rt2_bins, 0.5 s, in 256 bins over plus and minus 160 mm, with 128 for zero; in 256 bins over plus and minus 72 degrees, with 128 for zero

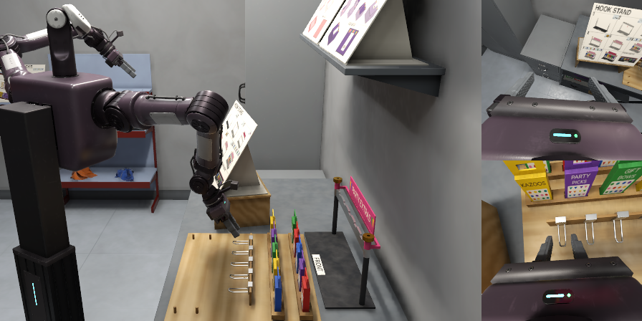R 277 -478 79, 26 -45 -85, -87 -49 0, 36. L 587 221 511, 48 -50 -72, -72 -69 0, 110. Base. Camera -929 -1208 827, 81 48 -33, 51 -86 0

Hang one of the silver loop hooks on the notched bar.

0 132 121 117 128 128 127 171 128 128 128 128 128 128 0 128 128 128
